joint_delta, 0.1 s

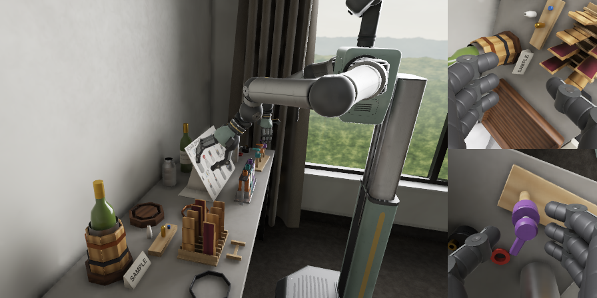R joints 66 70 -96 74 -60 0 -19, 452 -565 920, 0 0 -100, -40 92 0, 45, tips 0 -32 145, 23 31 146, 0 31 146, -23 31 146. L joints 85 72 -92 121 -66 -39 153, 565 379 1132, 59 18 -79, -73 -30 -61, 48, tips 0 34 145, 23 -32 147, 0 -32 147, -23 -32 147. Torso joints 917. Base. Camera 299 1258 1533, 21 -91 -36, -97 -24 3

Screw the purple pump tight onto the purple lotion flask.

R475483496476530504496499t500499500i500500500m500500500r500500500 L500500500501500500500499t500500500m500500500r500500500 B500500500
